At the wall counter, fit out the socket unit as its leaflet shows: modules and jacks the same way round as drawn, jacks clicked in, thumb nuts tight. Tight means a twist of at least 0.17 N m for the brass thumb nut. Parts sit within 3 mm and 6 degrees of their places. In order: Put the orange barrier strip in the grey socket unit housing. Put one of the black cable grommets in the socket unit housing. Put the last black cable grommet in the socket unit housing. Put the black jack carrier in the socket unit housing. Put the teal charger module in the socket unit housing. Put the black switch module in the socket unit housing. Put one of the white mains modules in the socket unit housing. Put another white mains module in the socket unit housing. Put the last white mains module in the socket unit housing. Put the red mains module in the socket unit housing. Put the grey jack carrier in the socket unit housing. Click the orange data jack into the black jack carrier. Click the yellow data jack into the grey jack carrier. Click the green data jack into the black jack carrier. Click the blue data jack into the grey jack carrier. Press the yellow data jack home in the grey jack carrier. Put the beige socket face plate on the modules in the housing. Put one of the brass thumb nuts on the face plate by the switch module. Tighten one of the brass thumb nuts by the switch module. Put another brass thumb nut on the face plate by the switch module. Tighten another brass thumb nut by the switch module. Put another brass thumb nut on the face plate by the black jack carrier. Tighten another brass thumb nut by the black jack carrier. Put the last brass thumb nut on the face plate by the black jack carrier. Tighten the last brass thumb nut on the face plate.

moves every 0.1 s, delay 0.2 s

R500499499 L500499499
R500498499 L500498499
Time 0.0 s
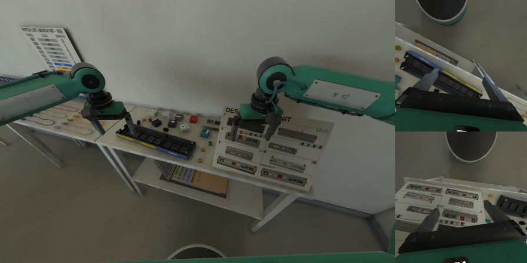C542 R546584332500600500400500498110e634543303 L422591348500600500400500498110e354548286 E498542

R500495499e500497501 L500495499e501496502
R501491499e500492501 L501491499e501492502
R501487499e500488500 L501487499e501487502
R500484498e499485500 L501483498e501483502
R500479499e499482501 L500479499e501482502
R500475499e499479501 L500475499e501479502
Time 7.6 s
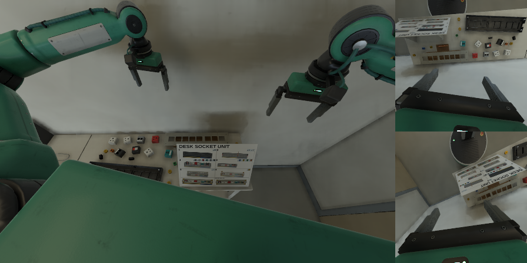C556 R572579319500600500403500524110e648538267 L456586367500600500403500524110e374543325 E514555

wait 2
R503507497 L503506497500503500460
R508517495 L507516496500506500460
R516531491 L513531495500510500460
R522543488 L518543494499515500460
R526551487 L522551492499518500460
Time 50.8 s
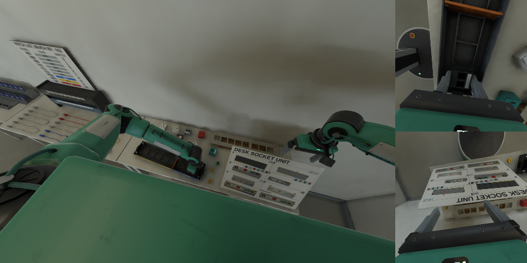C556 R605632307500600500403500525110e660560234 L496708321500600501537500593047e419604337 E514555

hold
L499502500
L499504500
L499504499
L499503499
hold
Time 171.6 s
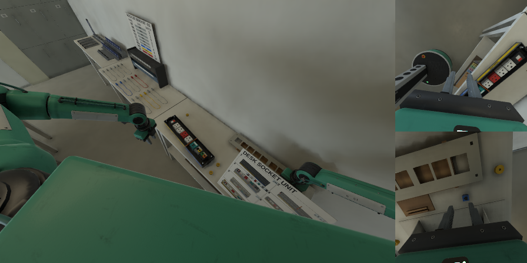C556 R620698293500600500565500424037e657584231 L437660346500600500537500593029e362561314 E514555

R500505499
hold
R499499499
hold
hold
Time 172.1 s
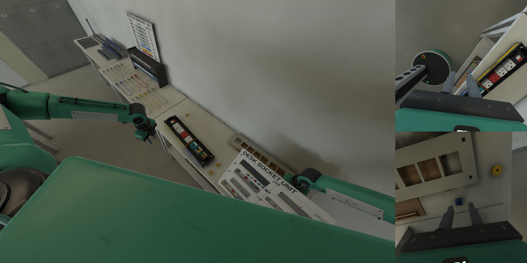C556 R623703290500600500565500424037e657585229 L437660346500600500537500593029e362561313 E514555

hold
R499500500
R499500500
R499499500
hold
hold
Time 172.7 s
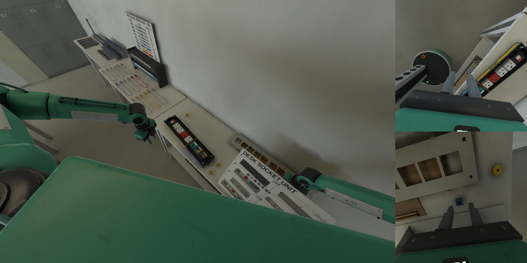C556 R622703290500600500565500424037e657586230 L437660346500600500537500593029e362561313 E514555

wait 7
R500499498
hold
hold
hold
R499505500
R498511501
R498516501501500501500
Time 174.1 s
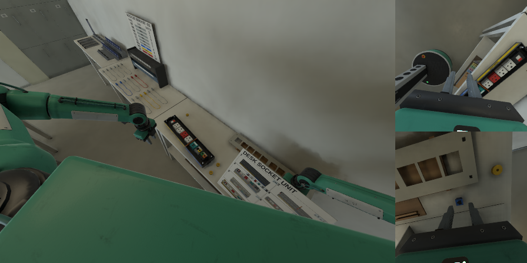C556 R622703290500600500565500424037e657586230 L437660346500600500537500593029e362561313 E514555

R500517501e496508510
R500513500
R500507500
hold
hold
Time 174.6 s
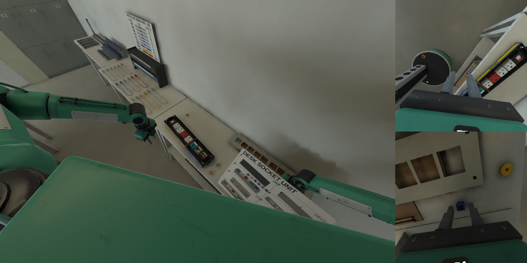C556 R622711291499600501565501424037e655589233 L437660346500600500537500593029e362561313 E514555

hold
R499499499500501500463
hold
hold
hold
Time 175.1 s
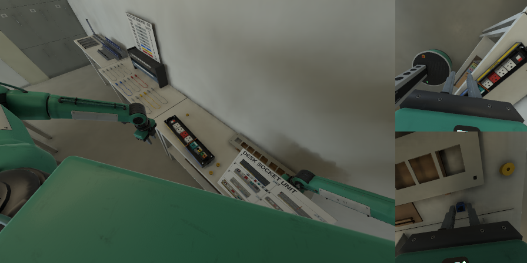C556 R622711291499600501564501423021e655590234 L437660346500600500537500593029e362561313 E514555

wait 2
R500490499
R500479499
R500462500
R497450503500498500500
R486455516500493500500
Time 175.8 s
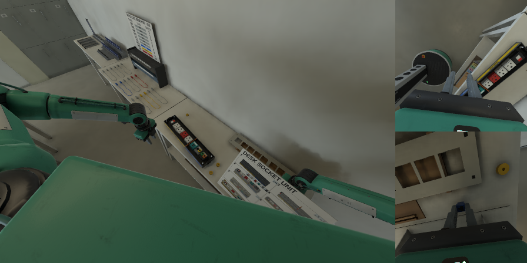C556 R622706290499600501564501423020e656588232 L437660346500600500537500593029e362560313 E514555

R474468532500488500500
R465484544499483500500e491509543
R461495549499481500500e485514553
R459499550500480500500e480517555
R460499548501481500500e477516552
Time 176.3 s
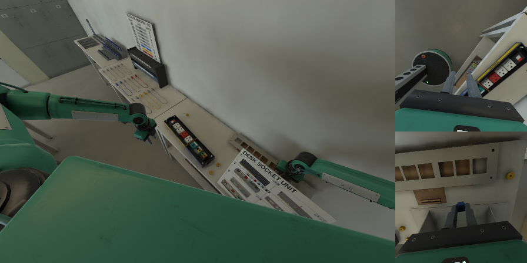C556 R611689306499600500578501438020e656583237 L437660346500600500537500593029e362561314 E514555

R460499548501480500500e474514552
R460499548501480499500e470512552
R460499548501481500500e467511551
R460499550501481500500
R460499549500481500500
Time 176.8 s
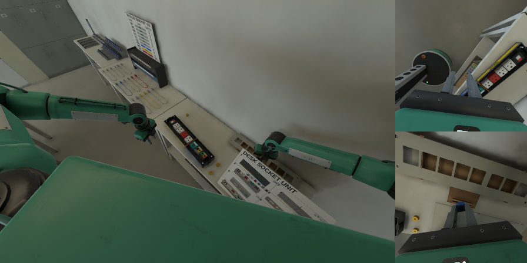C556 R589689332500600500595500470020e644591265 L437660346500600500537500593029e362561313 E514555

R460498548501480500500
R459498547501479500500
R457499542501478500500
R451499523501474500500
R449499499501470500500
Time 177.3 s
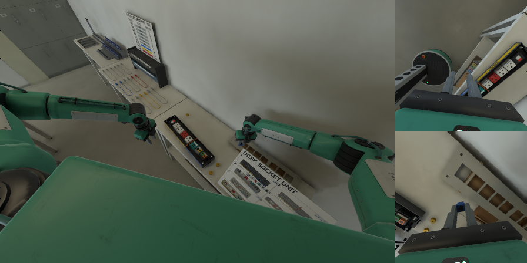C556 R568689358499600500600501506020e624595288 L437660345500600500537500593029e362560313 E514555

R455499473501472500500
R464499453500476500500e500498500
R472499443500479500500
R473499440499480501500
R473500440499481500500
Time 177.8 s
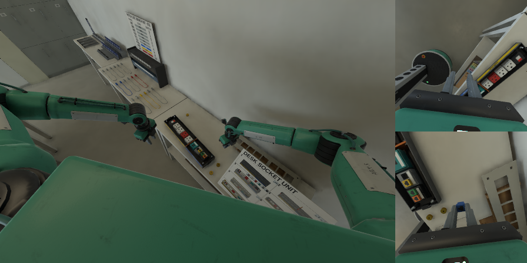C556 R545689349500600501585499552020e613596297 L437660345500600500537500593029e362561313 E514555

R474500443499481500500
R477499450499483500500
R482499460499487500500
R489499474500492500500e496501503
R495500486500496501500
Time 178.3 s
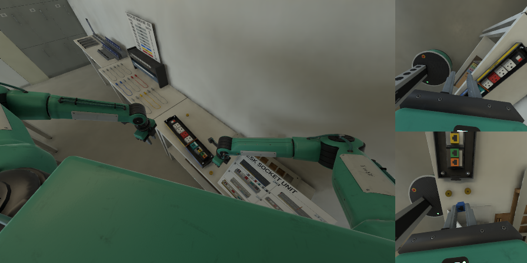C556 R531689321500600500564500577020e614598295 L437660345500600500537500593029e362561313 E514555

hold
hold
hold
hold
hold
hold
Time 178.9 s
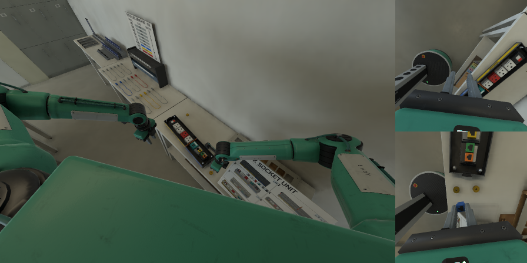C556 R529689316499600500559500581020e613598295 L437660345500600500537500593029e362560313 E514555

R501500498
hold
hold
R501499499
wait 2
B502506497
B506515491
B511527485
B515537479
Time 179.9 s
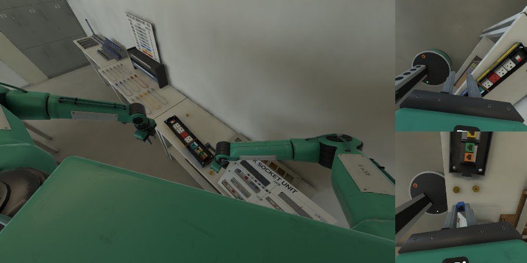C556 R528689316499600500559500581020e612598296 L437660346500600500537500593029e361561313 E514555

B519546474
R498499500500500499500 B522553470
B524558467
B526561465
B526561465
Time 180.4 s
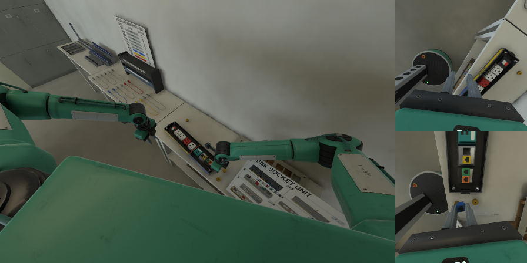C556 R529689316500600500559500581020e614598295 L437660346500600500537500593029e364560310 E514555

B525560466
B524557468
B522552471
B518545475
B514535480
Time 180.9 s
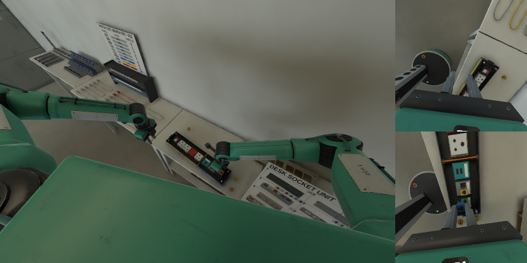C556 R529689316500600500559500581020e615598295 L438660345500600500537500593029e364560309 E514555

R502499497 B511526485
B506515492
hold
hold
hold
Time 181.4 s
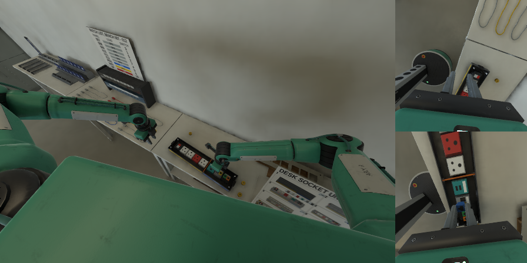C556 R530689315500600500559500581020e614598294 L438660345500600500537500593029e363560312 E514555

hold
hold
R501505501
R504511500500499500500
R504514499 L502498498
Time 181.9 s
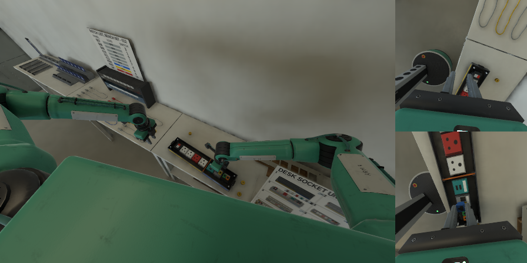C556 R529689316500600500559500581020e613598295 L437660345500600500537500593029e362560313 E514555

R503513499
R501510500
R501507500
R500503499
hold
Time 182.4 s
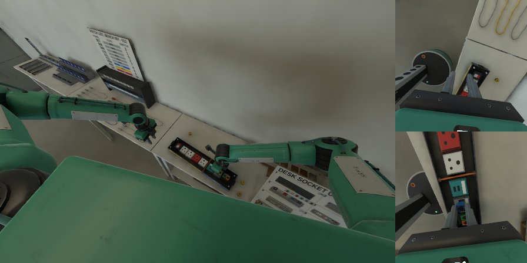C556 R530696316500600500559500581020e612601294 L437660345500600500537500593029e362560313 E514555

hold
hold
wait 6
R503503499
R504507499499500500500
R503510498
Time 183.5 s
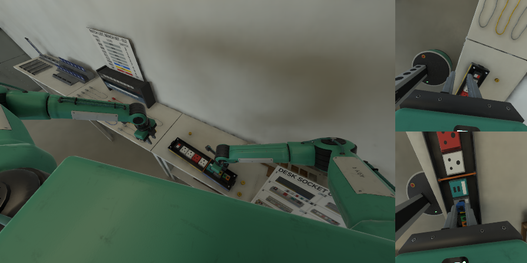C556 R530697316500600500559500581020e612602294 L437660345500600500537500593029e362560313 E514555

R501510498
R501508499
R501505499
hold
hold
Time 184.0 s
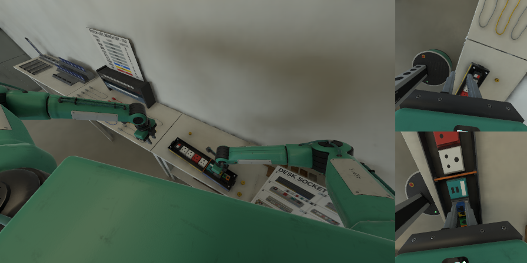C556 R531701316500600499559501581020e611604293 L437660345500600500537500593029e362560313 E514555

hold
R500503499
R500506499
R501508499
R501508499
R501507499
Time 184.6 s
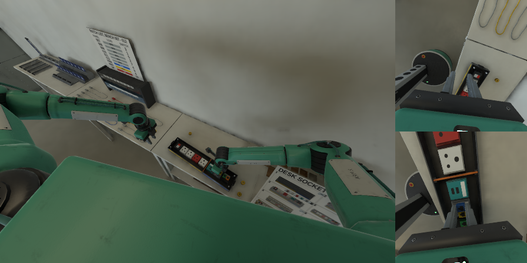C556 R531703316500600499559501581020e610605293 L437660345500600500537500593029e362560313 E514555

R501509499
R501509499
hold
hold
R501506499
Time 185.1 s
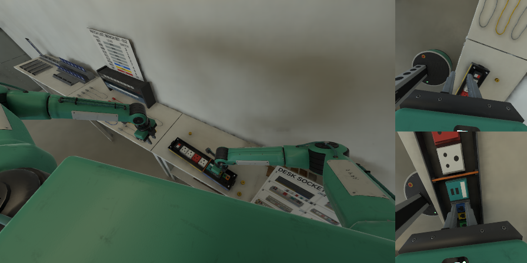C556 R531704317500600499559501581020e610606294 L437660346500600500537500593029e362561314 E514555

R501503499
R501501499
R501500499500500500510
R501500499501500500509
hold
hold
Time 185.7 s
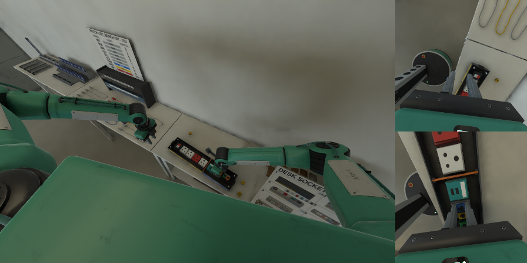C556 R531704316500600499559501581024e610606293 L437660346500600500537500593029e362560313 E514555

hold
hold
R500489499
R503479499500499500540
R515473501500494500540e516477503
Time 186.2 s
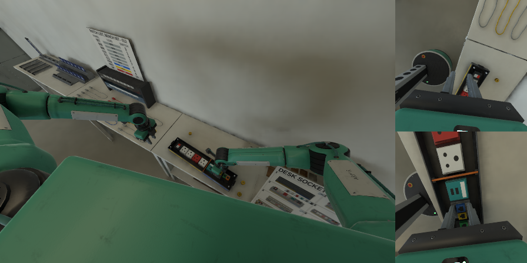C556 R531704316500600500559500581029e610606293 L437660345500600500537500593029e362560313 E514555

R529473502500488501540
R546483505500480501525
R560495506499475500500
R566500507499472500500
R566501507500472500500e532473482
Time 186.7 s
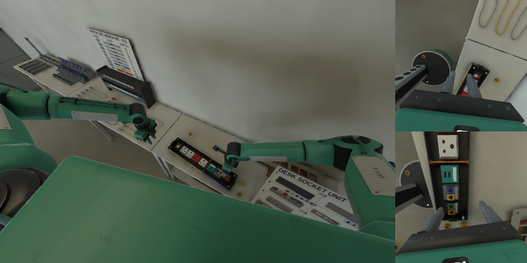C556 R546693318499600500539500592088e621595291 L437660345500600500537500593029e362560313 E514555

R566501507500472500500e529474481
R567501507500472500500e526477480
R566501507500472500500e523479480
R566501507500471500500e522489475
R566501507500471500500e520495473
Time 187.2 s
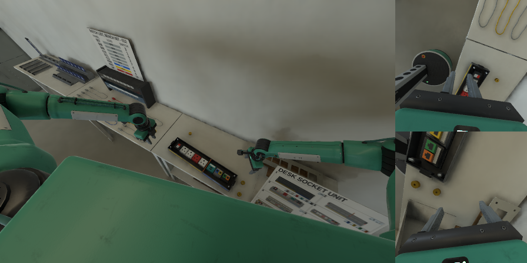C556 R580694322500600500489500599088e638581281 L437660345500600500537500593029e362560313 E514555

R566502506500471500500e516495477
R565501507500472500500
R564501507500472500500
R565501507500471500500
R562501507500472499500
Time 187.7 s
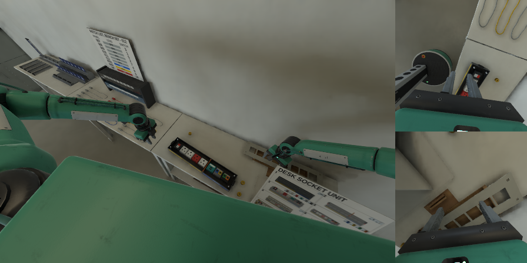C556 R615695326499600500441500581088e647576268 L437660346500600500537500593029e362560313 E514555

R553506506501477499500
R540511504500482500500
R522511501500490500500
R507509500
R500505500
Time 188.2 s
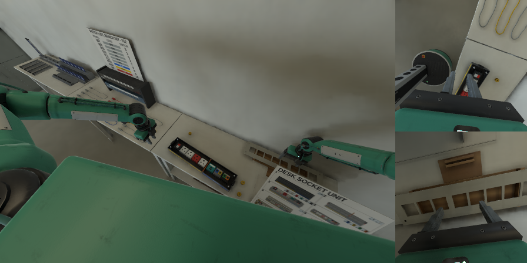C556 R643699329499600500413500550088e649578263 L437660346500600500537500593029e361560313 E514555

hold
hold
hold
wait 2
R499499499500499500500
hold
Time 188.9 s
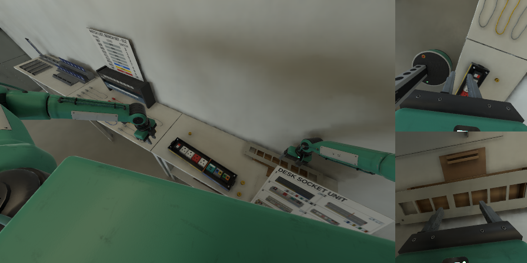C556 R643701330500600500413500549088e649580263 L437660345500600500537500593029e362560313 E514555

hold
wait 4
R499505498500501500500
R500513497
R500519496501501500500
R500520497
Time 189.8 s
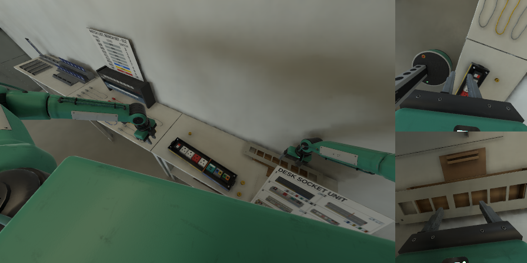C556 R643702329500600500413500549088e648580263 L437660345500600500537500593029e362560313 E514555

R500515497
R500508498
R500503499
hold
hold
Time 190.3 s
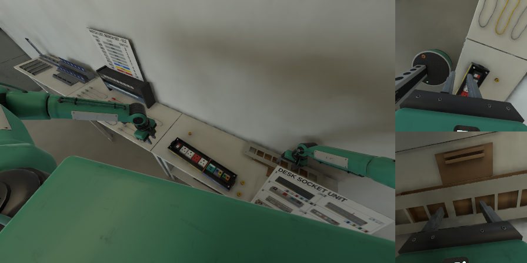C556 R643710328500600501413499550088e646586265 L437660345500600500537500593029e362560313 E514555

R500499499500501500460
R500499499500501500460
R499499499500500500460
R499499499500500500490
R499499499500500500490
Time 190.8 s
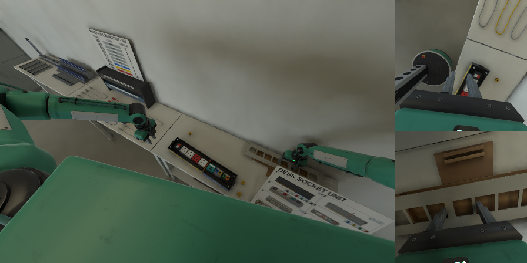C556 R644711328500600501414499551071e646587265 L437660345500600500537500593029e362560313 E514555

R499499499500500500490
hold
hold
R500499499
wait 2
R500490499e502492502
R499478500
R495461502
R487451503
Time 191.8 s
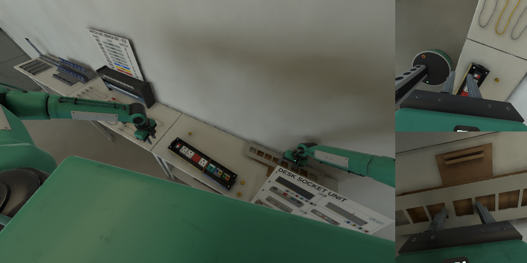C556 R643708328500600500414500550071e646585265 L437660345500600500537500593029e361560313 E514555

R468462510
R450482517500501500500
R440496521500501500500e482502531
R437499524e478504534
R439500522501501501500e475505536
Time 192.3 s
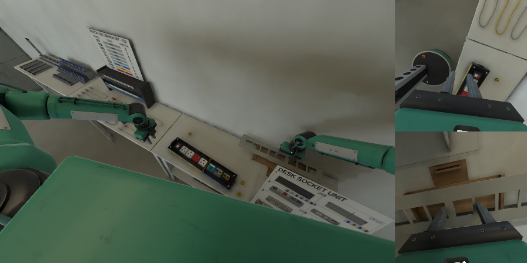C556 R628693334501600500414500552071e648575266 L437659346500600500537500593029e361560313 E514555

R440499520e473508535
R441498519e472508532
R440499519500501501500
R440500520
R438500520
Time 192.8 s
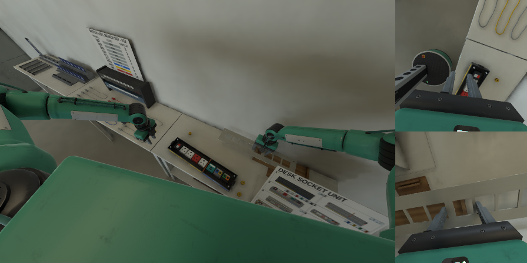C556 R596694346500600501415500553071e636577284 L437660345500600500537500593029e362560313 E514555

R438499515501501500500
R437499507
R438499497501501501500e465508522
R439499490e467506519
R440500481501501501500e469506516
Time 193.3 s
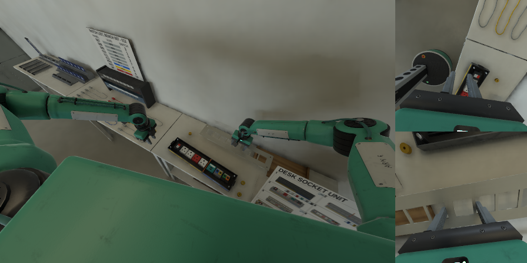C556 R563694353501600500417500555071e617583298 L437660345500600500537500593029e362560312 E514555

R442500474
R443500470
R445500470500501501500
R445500469
R449500471
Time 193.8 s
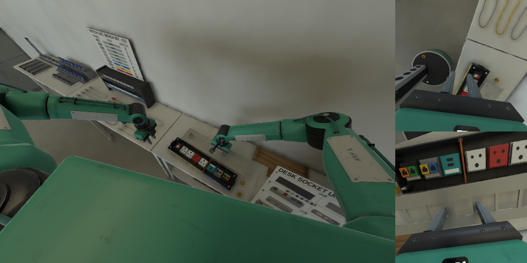C556 R532695342500600501418500557071e602586307 L437660345500600500537500593029e362560313 E514555

R459502477500500500500
R474505484
R488507491
R496507496
hold
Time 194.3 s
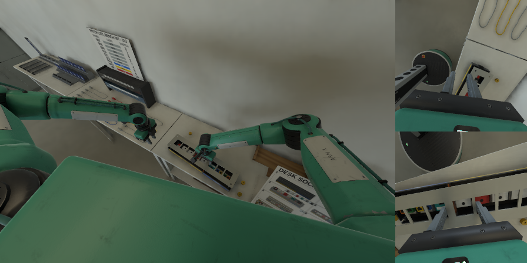C556 R511698331500600500418500558071e586592310 L438660345500600500537500593029e363560313 E514555

hold
hold
hold
hold
hold
R502498499500501500500
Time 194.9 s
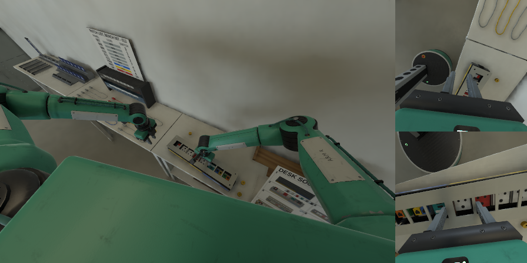C556 R510699331500600500418500558071e586593310 L438660345500600500537500593029e362560313 E514555

hold
hold
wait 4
R500503498
R500507498501500501500
R501507498
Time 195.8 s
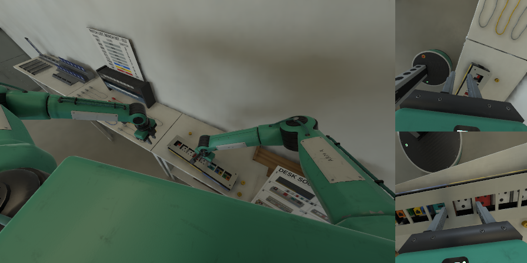C556 R510699331500600500419500559071e586593310 L438660345500600500537500593029e362560313 E514555

R501503499
R501501499
hold
hold
R500498498
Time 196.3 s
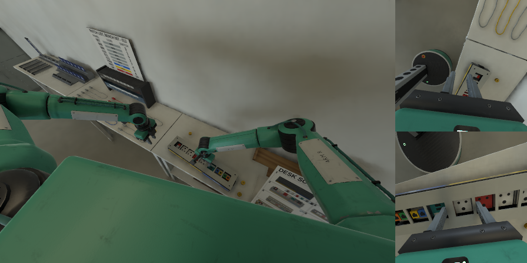C556 R511702331500600501419499559071e585595309 L438660345500600500537500593029e362560313 E514555

hold
R500500499
R501502499
R501503498
R501502498500500500500
hold
R500499499
